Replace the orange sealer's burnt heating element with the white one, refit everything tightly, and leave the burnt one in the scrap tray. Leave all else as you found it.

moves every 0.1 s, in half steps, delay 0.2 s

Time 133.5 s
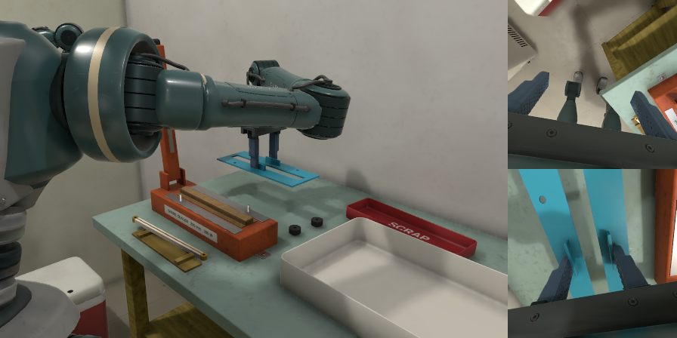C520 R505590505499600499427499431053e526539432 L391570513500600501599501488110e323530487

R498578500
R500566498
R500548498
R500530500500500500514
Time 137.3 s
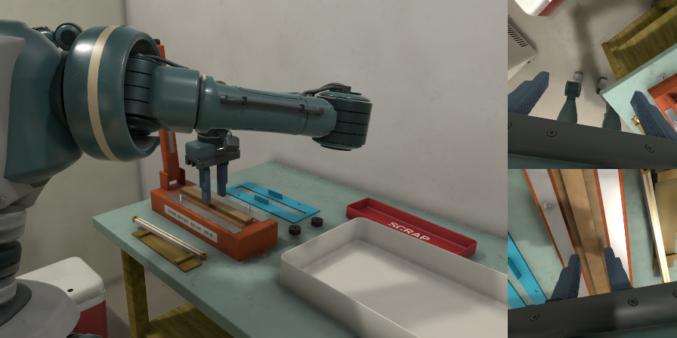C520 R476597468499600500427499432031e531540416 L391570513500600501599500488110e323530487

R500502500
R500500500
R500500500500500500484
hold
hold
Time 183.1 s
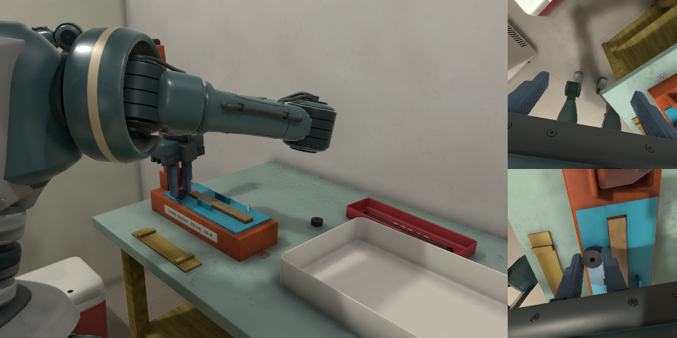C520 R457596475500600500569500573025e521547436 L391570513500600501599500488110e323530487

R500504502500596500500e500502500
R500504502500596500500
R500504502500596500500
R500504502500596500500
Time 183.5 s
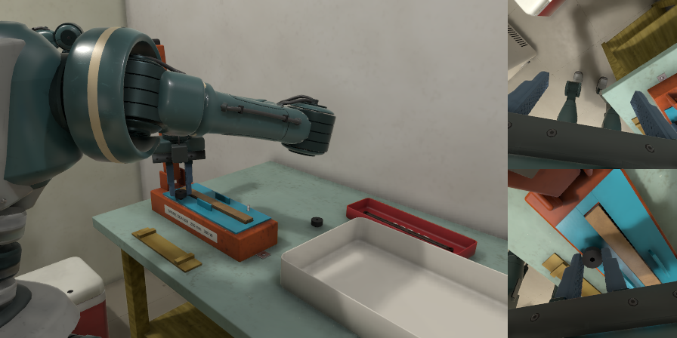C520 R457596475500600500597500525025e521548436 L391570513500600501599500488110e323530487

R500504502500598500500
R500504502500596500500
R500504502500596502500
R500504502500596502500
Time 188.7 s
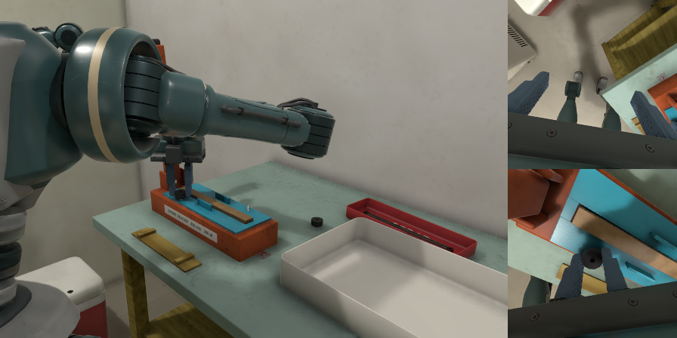C520 R457597475500600500598500482026e521550436 L391570513500600501599500488110e323530487

R500500502500596500500
R500500502500596500500
R500500502502598500500
R500498502502596500500
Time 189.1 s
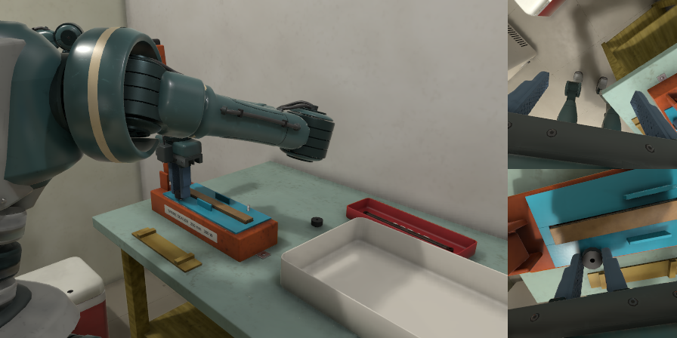C520 R457597475500600499562500422026e520551436 L391570513500600501599500488110e323530487

R500498502500596500500
R500498502500596500500
R500498502502592500500
R500498502502556500500
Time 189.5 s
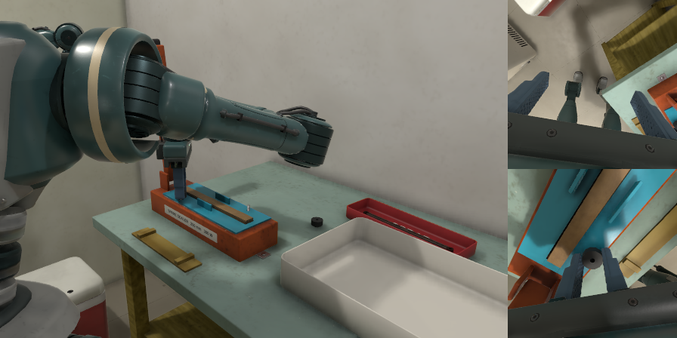C520 R457597475500600500503500400026e520554435 L391570513500600501599501488110e323530487

R500498502502520500500
hold
hold
R500498502500500500510
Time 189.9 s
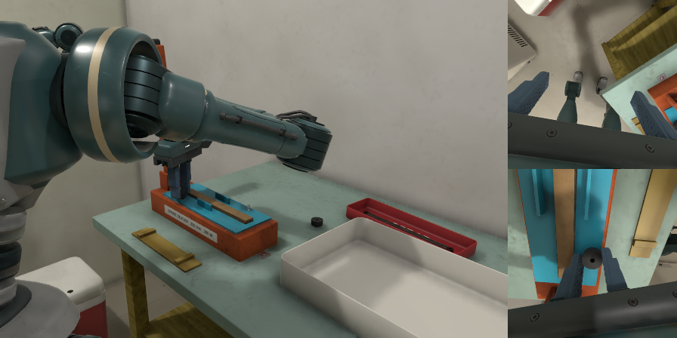C520 R457597475500600500452500412026e519555435 L391570513500600501599500488110e323530487

R500498502500500500507
R500500500502498500500
hold
R500502500500492500500
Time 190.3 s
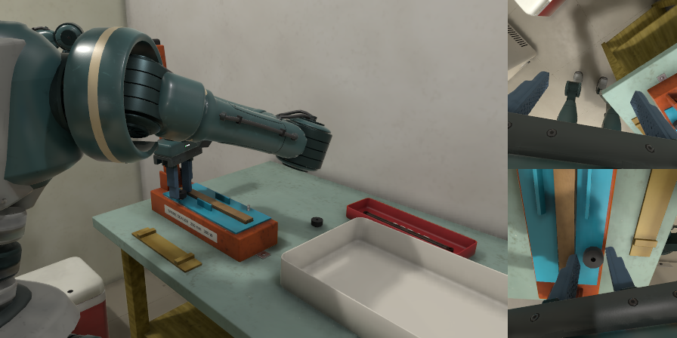C520 R457597475500600499451499413035e519555435 L391570513500600501599500488110e323530487

R500500500500460500500
R500500500500424500500
R500500498500406498500
R500500500500404500500
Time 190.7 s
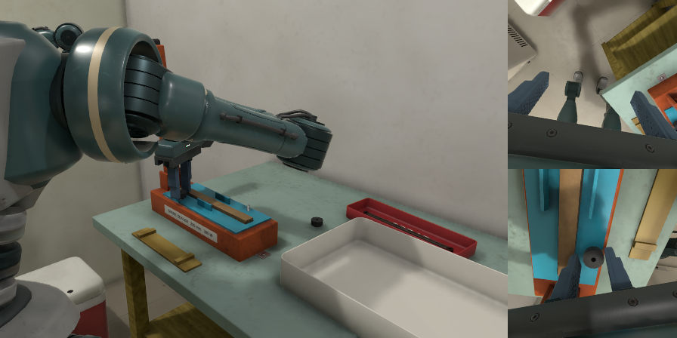C520 R457597476500600500464500407033e520555435 L391570513500600501599500488110e323530487

R500500500500404500500
R500500500500404500500
R500500500500404500500
R500500500500402500500
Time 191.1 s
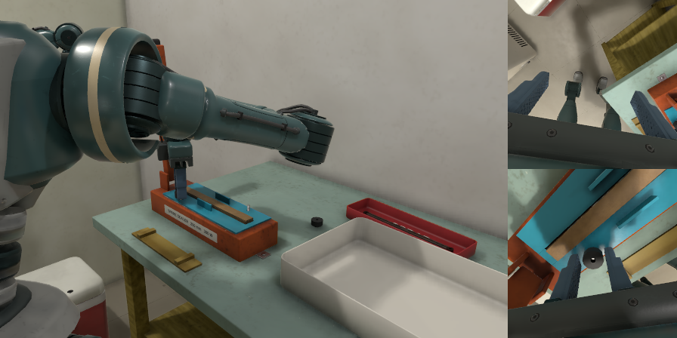C520 R457597475500600500534500406033e520552435 L391570513500600501599501488110e323530487

R500500500500404498500
R500500500500406498500
R500500500498404500500
R500500500498404500500
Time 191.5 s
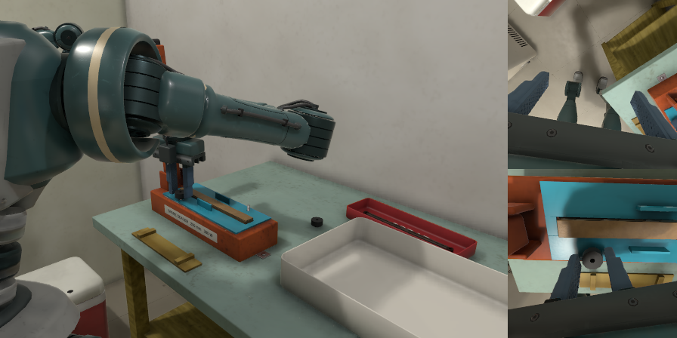C520 R457597475500600500588500453033e521550436 L391570513500600501599501488110e323530487

R500500500500404500500
R500500500500404500500
R500500500500402500500
R500500500500412500500
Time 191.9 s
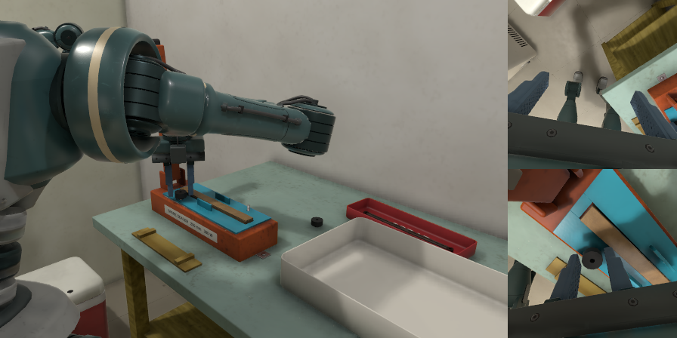C520 R457597475500600500597500524033e521549436 L391570513500600501599501488110e323530487

R500500500500446500500
R500500500500480500500
hold
R500500500500500500478
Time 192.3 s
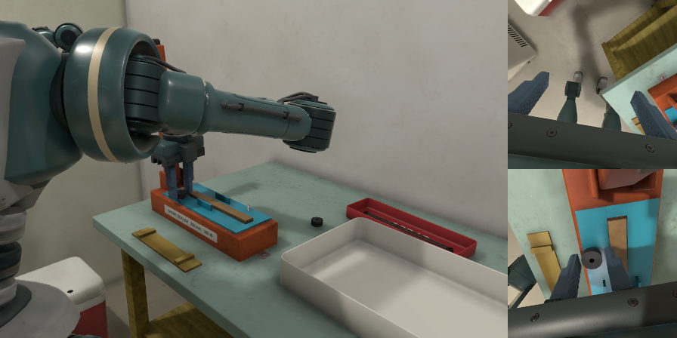C520 R457597475500600500566500575033e521547436 L391570513500600501599500488110e323530487

hold
hold
hold
R500500500502508500500
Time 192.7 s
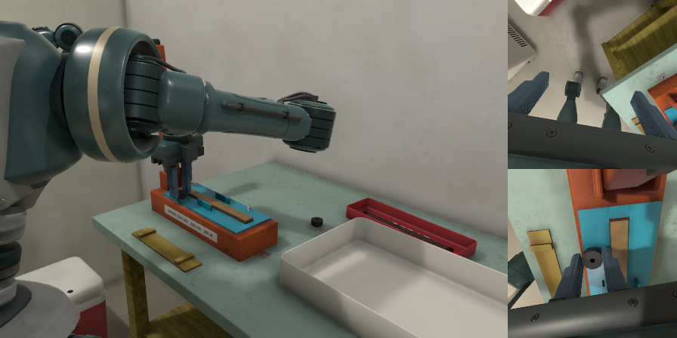C520 R457597475500600499565501576026e521547436 L391570513500600501599500488110e323530487

R500500500502542500500
R500500500500576500500
R500500500500592500500
R500500500500596500500
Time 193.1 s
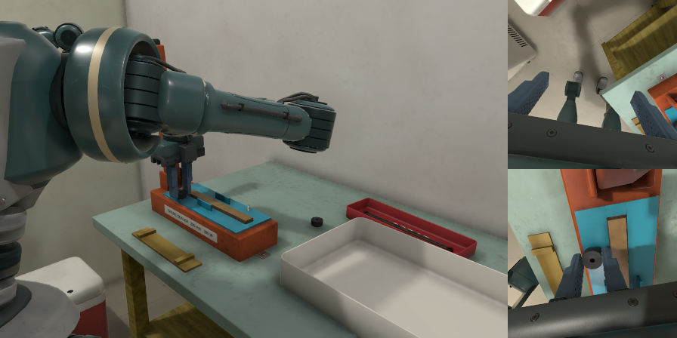C520 R457597475500600500575500566025e521548436 L391570513500600501599500488110e323530487

R500500500500596500500
R500500500500596500500e500502500
R500500500500594500500
R500500500500596500500
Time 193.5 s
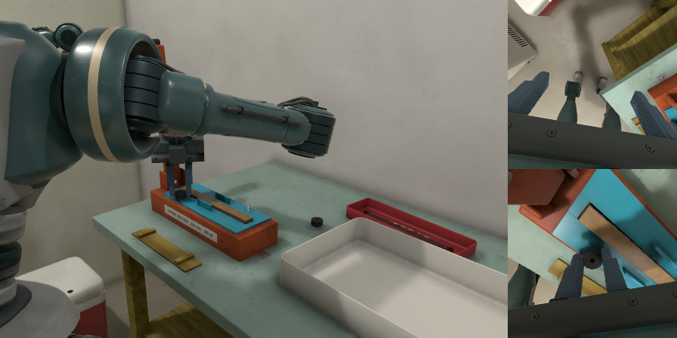C520 R457597475500600500600500510025e521550436 L391570513500600501599500488110e323530487

R500498500500596500500
R500498500500596500500
R500498500500598500500
R500498502500596500500
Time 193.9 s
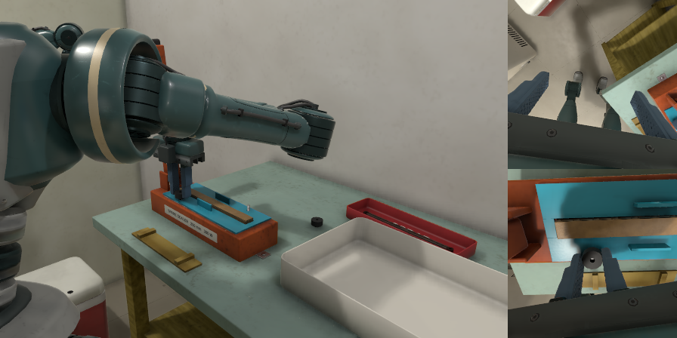C520 R457597475500600500575500434025e521551436 L391570513500600501599501488110e323531487

R500498502500598500500
R500498502500596500500
R500498502500588500500
R500498502500574500500
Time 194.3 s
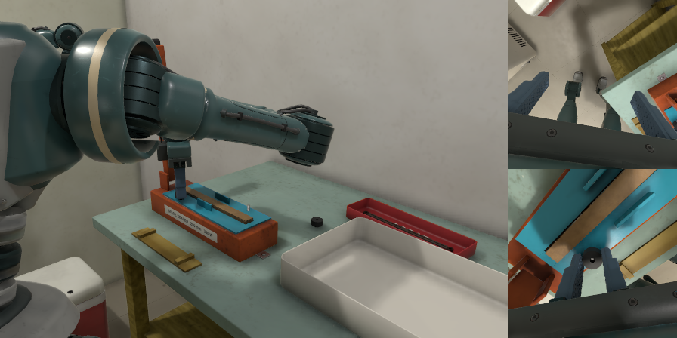C520 R457597475500600500521500402025e520553435 L391570513500600501599501488110e323531487

R500498502500554500500
R500498502500532500510
R500498502500514500507
hold
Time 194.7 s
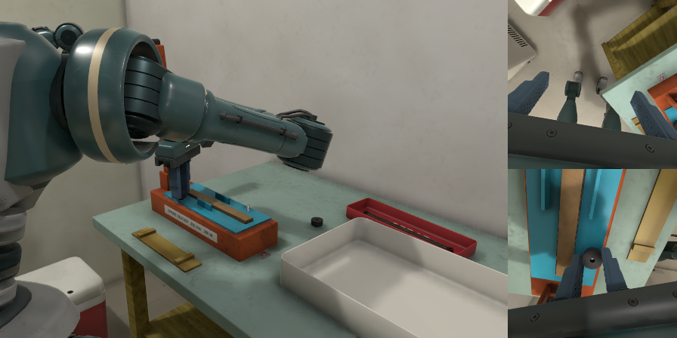C520 R457597475500600500458500409025e519555435 L391570513500600501599501488110e323531487

R500500500500500500500
R500500500500494500500
R500500500500460500500
R500502498500422500500
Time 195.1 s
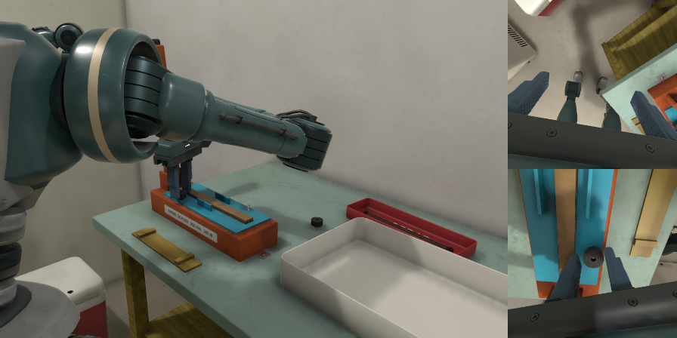C520 R457597475500600500452500412032e519555435 L391570513500600501599500488110e323531487

R500502500500404500500
R500500500500404500500
R500500500500406500500
R500500500500404500500
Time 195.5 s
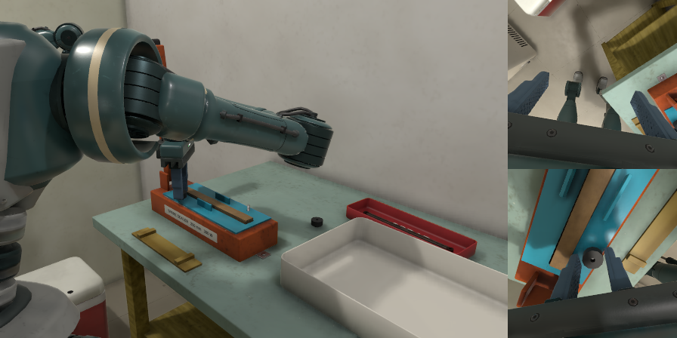C520 R457597475500600500499500400032e520554435 L391570513500600501599501488110e323531487

R500500500500404500500
R500500500500402500500
R500500500500404498500
R500498500500404498500
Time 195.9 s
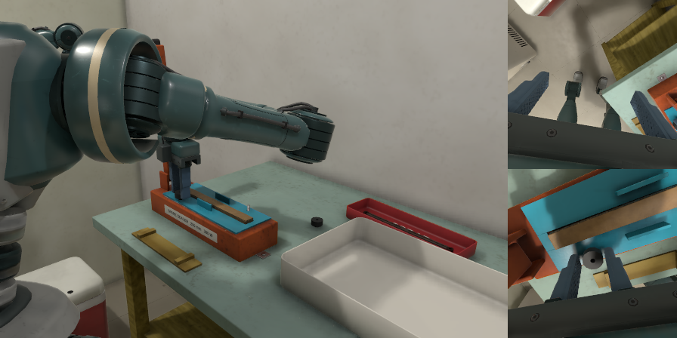C520 R457597475500600500566500425032e521551435 L391570513500600501599501488110e323531487

R500500500500404500500
R500500500500406500500
R500500500500404500500
R500500500500402500500
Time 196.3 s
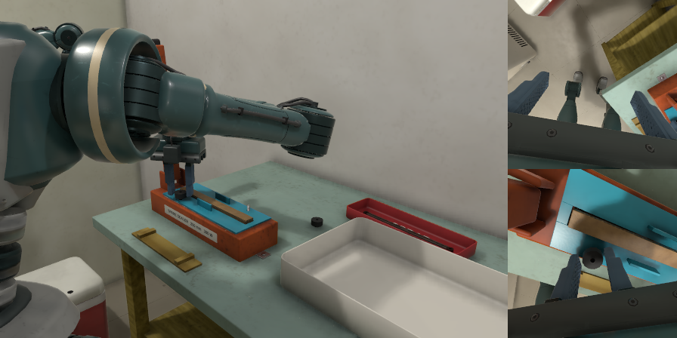C520 R457597475500600500599500488032e521550436 L391570513500600501599500488110e323531487

R500500500500404500500
R500500500500412498500
R500500500500444498500
hold
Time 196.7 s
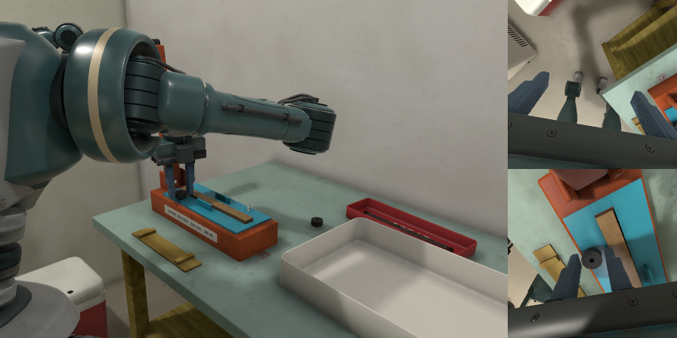C520 R457597476500600500582500558032e521548436 L391570513500600501599501488110e323531487

hold
R500500500500500500479
hold
hold
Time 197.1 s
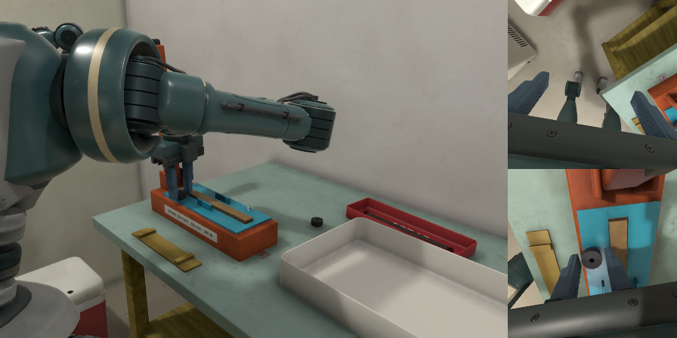C520 R457597475500600500565500576032e521547437 L391570513500600501599501488110e323531487

hold
R502500500500508500500
R502500500500542500500
R500500500500578500500
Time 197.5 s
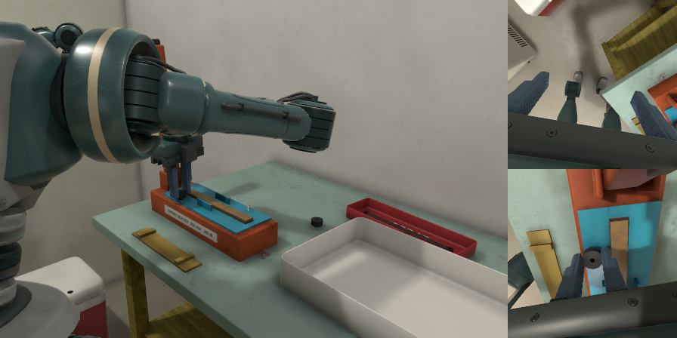C520 R457597475500600500565500576024e521547437 L391570513500600501599500488110e323531487

R500500500500594500500
R500500500500596502500
R500500500500596502500e501502496
R500500500500596502500
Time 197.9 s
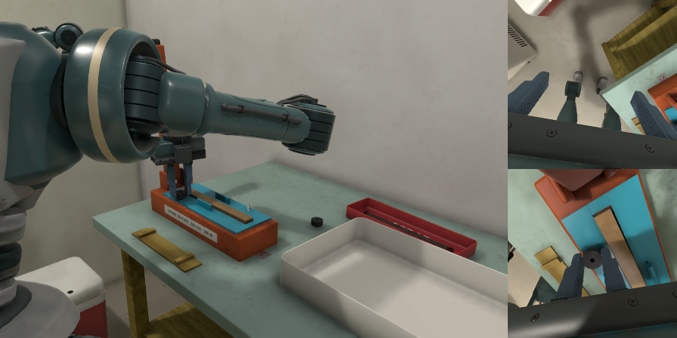C520 R457597475500600500593500537024e521549436 L391570513500600501599501488110e323531487

R500500500500596502500
R500500500500596502500
R500500500502598502500
R500500500502596500500
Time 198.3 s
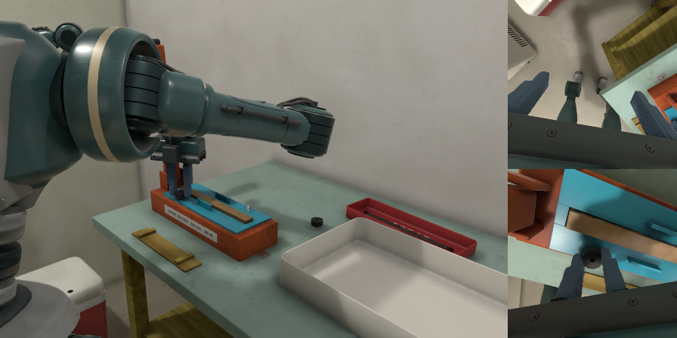C520 R457597475500600499594499466024e521550436 L391570513500600501599500488110e323530487

R500498500502596500500
R500498502502598500500
R500498502502598500500
R500498502502594500500
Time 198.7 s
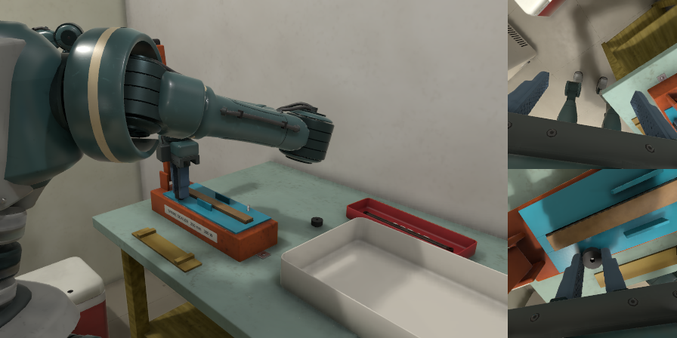C520 R457597475500600499547499411024e520552436 L391570513500600501599501488110e323530487

R500498502502596500500
R500498502502592500500
R500498502502556500500
hold
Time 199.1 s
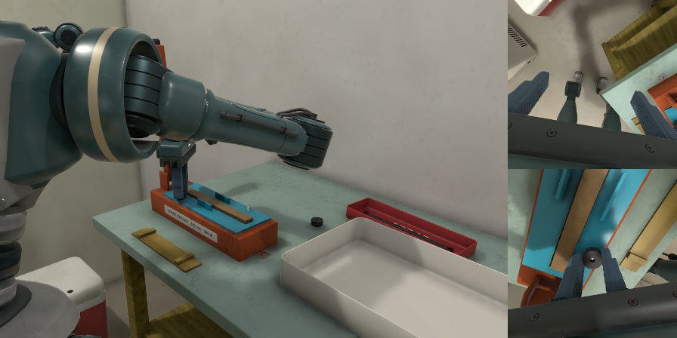C520 R457597475500600499475499403024e520555435 L391570513500600501599501488110e323530487

hold
R498498502502500500500
hold
hold
R500498502502500500510
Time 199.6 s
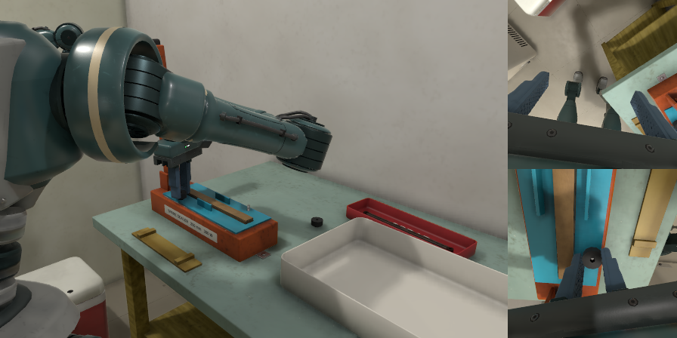C520 R457597475500600499452499413024e519556435 L391570513500600501599501488110e323530487

R500498502502500500509
hold
hold
R500500500500492500500
R500500500500458500500
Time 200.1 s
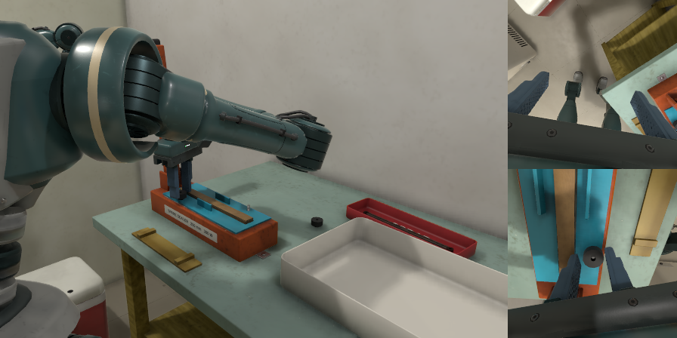C520 R457597475500600500451500413033e519555435 L391570513500600501599500488110e323530487

R500502500500422500500
R500502498500408498500
R500500500500404500500
R500500500500402500500
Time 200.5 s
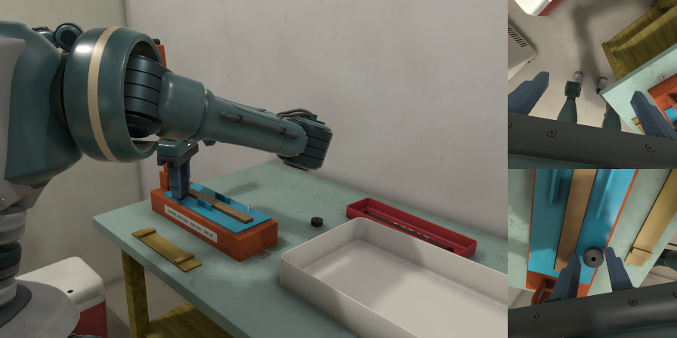C520 R457597475500600500480500402033e520554435 L391570513500600501599500488110e323530487

R500500500500404500500
R500500500500404500500
R500500500500404500500
R500500500500402500500
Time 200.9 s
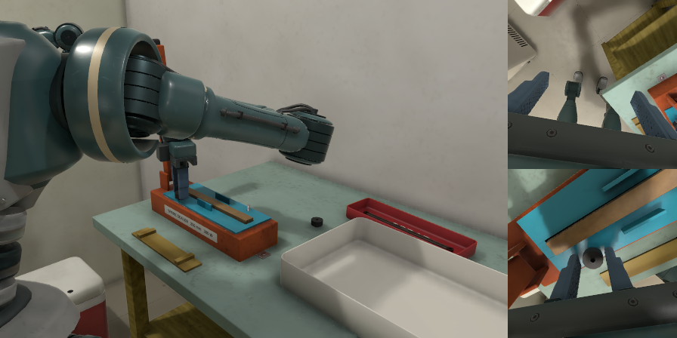C520 R457597475500600500543500410033e520552435 L391570513500600501599501488110e323530487

R500500500500404500500
R500500500500404500500
R500500500500404498500
R500500500500402498500
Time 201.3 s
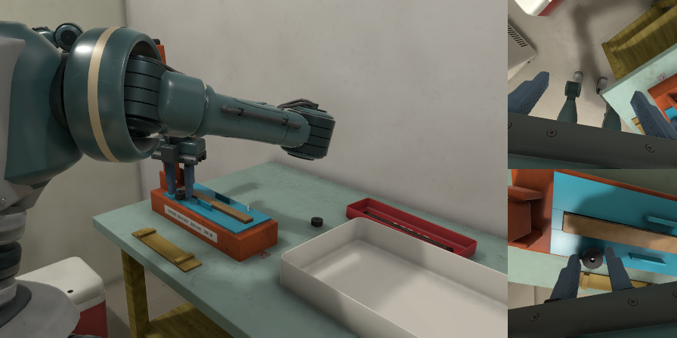C520 R457597476500600500596500470033e521550436 L391570513500600501599500488110e323530487

R500500500500404500500
R500500500500406500500
R500498500500410500500
R500500500500442500500
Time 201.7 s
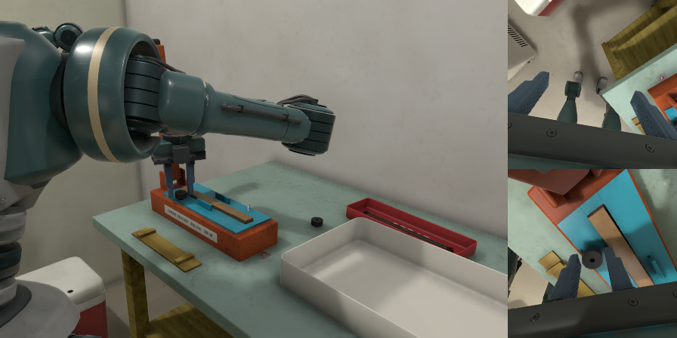C520 R457597475500600500594500534033e521548436 L391570513500600501599500488110e323530487

hold
hold
R500500500500500500478
hold
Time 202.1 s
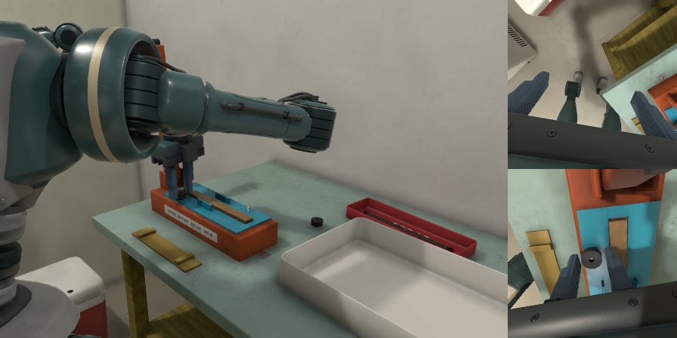C520 R457597476500600500565500576033e521547436 L391570513500600501599500488110e323530487

hold
hold
R500500500500508500500
R500500500500542500500
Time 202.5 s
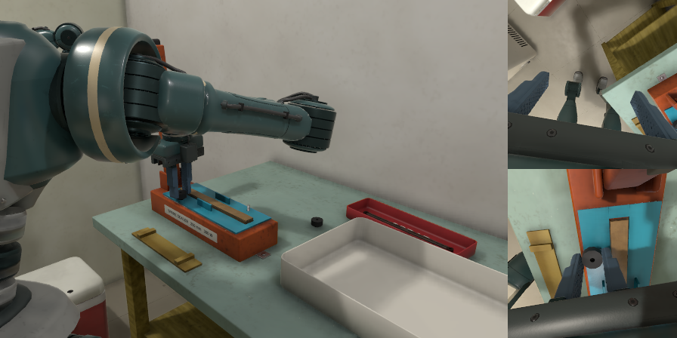C520 R457597475500600500565500576025e521547436 L391570513500600501599500488110e323530487

R500500500500578500500
R500500500500594500500
R500500500500596500500e500500500
R500498502500596500500
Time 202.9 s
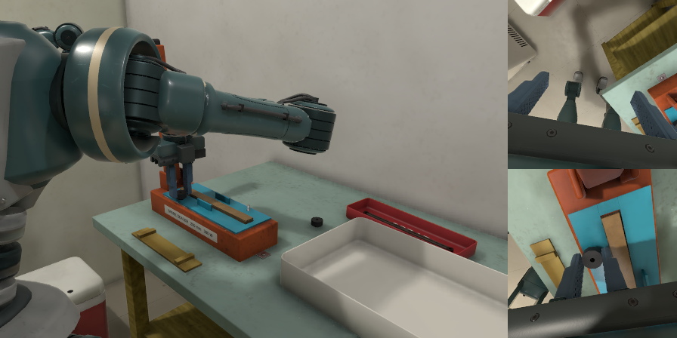C520 R457597475500600500580500560025e521548436 L391570513500600501599500488110e323530487

R500498500500596500500
R500498500500596500500
R500498500500594500500
R500498502500596500500
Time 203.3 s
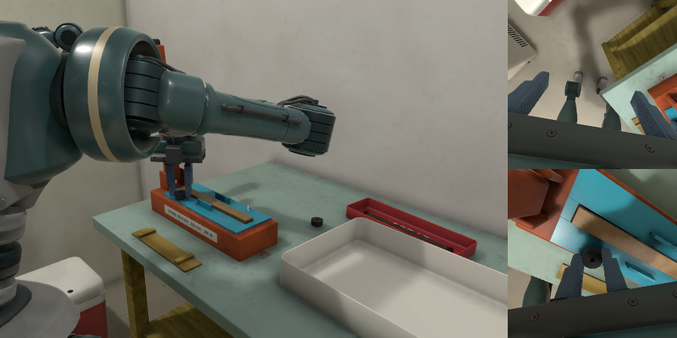C520 R457597475500600500598500482025e521549436 L391570513500600501599501488110e323530487

R500498502500598500500
R500498502500598500500
R500498502500596500500
R500498502500596500500
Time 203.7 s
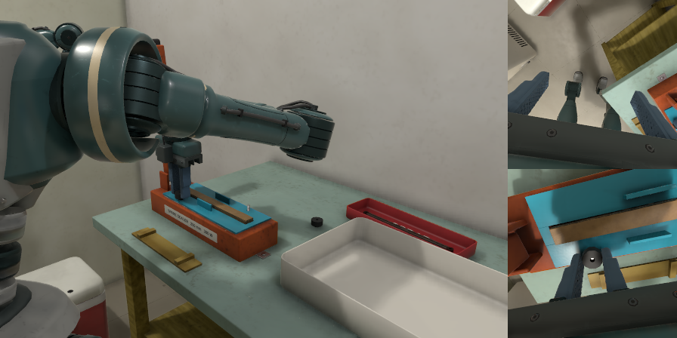C520 R457597475500600500562500421025e520551436 L391570513500600501599500488110e323530487

R500498502500596500500
R500498502502588500500
R500498502502574500500
R500498502502552500500
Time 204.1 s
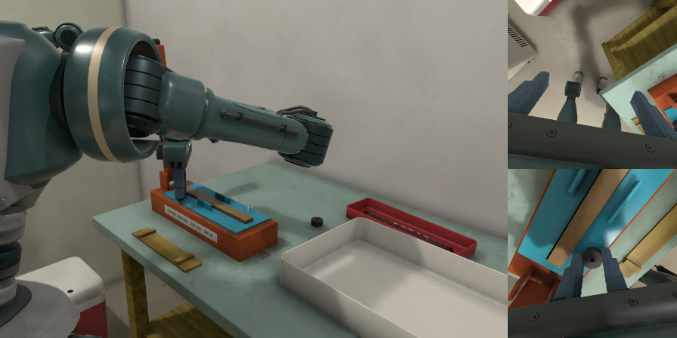C520 R457597475500600499493499400025e520554435 L391570513500600501599500488110e323530487

R500498502502532500510
R500498502502514500507
R500500500500504500500
hold
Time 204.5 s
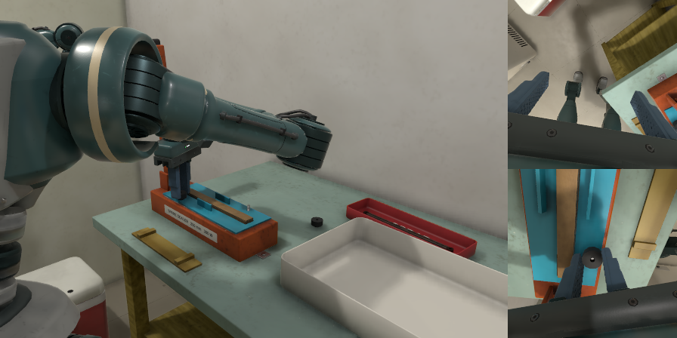C520 R457597475500600500453500412029e519555435 L391570513500600501599500488110e323530487

R500500500500492500500
R500500500500458500500
R500500498500422500500
R500500498500406500500
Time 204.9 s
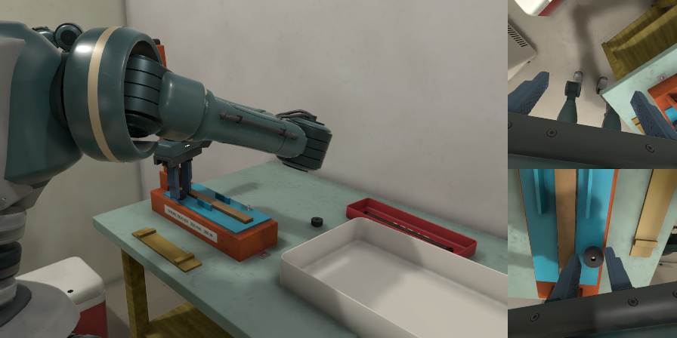C520 R457597476500600500453500411032e519555435 L391570513500600501599500488110e323530487

R500500500500404500500
R500500500500404500500
R500500500500406500500
R500500500500404500500
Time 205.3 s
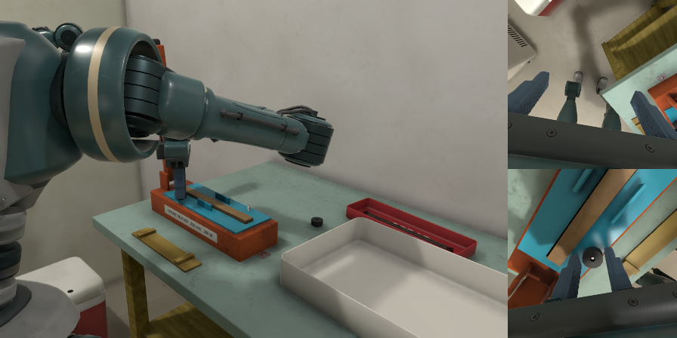C520 R457597475500600500517500401032e520553435 L391570513500600501599501488110e323530487

R500500500500402500500
R500500500500404500500
R500500500500404500500
R500500500500404498500
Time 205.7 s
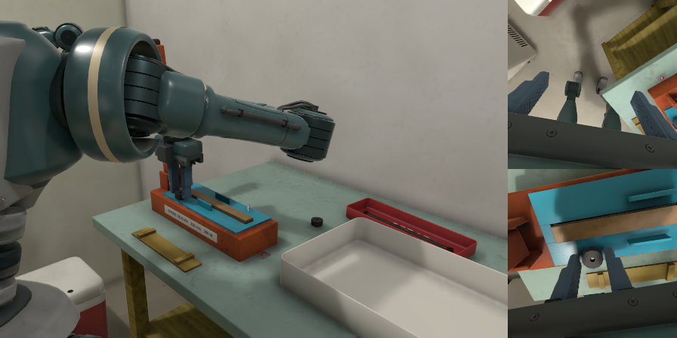C520 R457597475500600500578500438032e521551435 L391570513500600501599500488110e323530487

R500500500500404498500
R500500500500404500500
R500500500500404500500
R500500500500402500500
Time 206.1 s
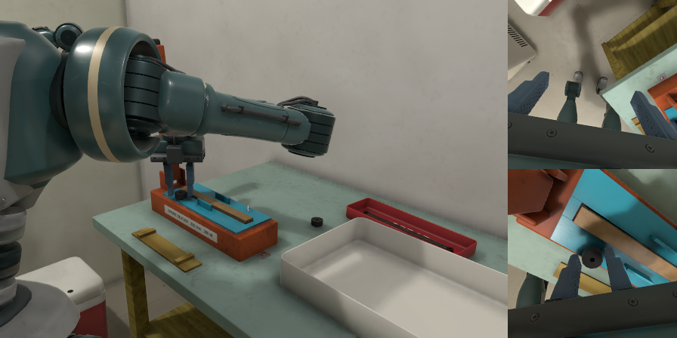C520 R457597475500600500600500506032e521549436 L391570513500600501599501488110e323530487

R500500500500410500500
R500500500500446500500
hold
R500500500500496500500
